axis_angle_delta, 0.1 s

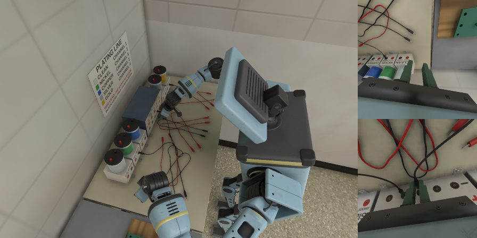R 609 -245 50, 42 0 -91, 0 100 0, 11. L 497 299 221, 40 -14 -91, 34 94 0, 26. Base. Camera 264 596 1109, 17 -62 -77, -96 -27 1

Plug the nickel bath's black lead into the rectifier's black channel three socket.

right position: 1.2 0.1 0.0; rotation: 0.07 -0.83 0.55 0.1; gripper: 0.0
left position: 0.0 0.0 0.0
